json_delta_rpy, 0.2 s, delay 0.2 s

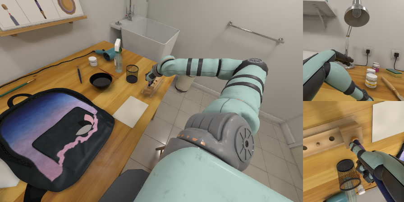R 436 -553 127, 73 -60 -33, 16 61 -78, 0, tips 59 77 68, 19 43 54, 4 38 45. L 341 449 119, 74 -52 -43, -67 -62 -41, 81, tips 13 10 103, 18 -89 104, 3 -89 105. Base. Head -55 43. Camera 151 -68 532, 26 -60 -76, -80 -57 18

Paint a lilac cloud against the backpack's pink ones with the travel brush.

{"right": {"position": {"x": 0.0, "y": 0.4, "z": 13.2}}}
